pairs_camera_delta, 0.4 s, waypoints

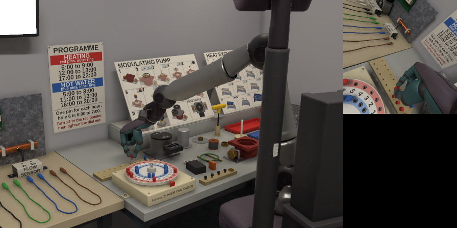R -134 133 1377, -2 96 28, -92 -13 37, 0, tips 15 36 124, 16 56 125, 6 44 67, -9 40 59, -21 39 54. Base. Camera 585, 1 -96 -28

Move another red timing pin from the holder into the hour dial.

position x=+72 y=-20 z=-55 rotation rx=+0.0 ry=-2.0 rz=-0.6 thumb thumb_x=+1 thumb_y=+10 thumb_z=-3 index index_x=+2 index_y=-9 index_z=-3 middle middle_x=+0 middle_y=+0 middle_z=-3 ring ring_x=-1 ring_y=+1 ring_z=-2 little little_x=+0 little_y=+1 little_z=-2
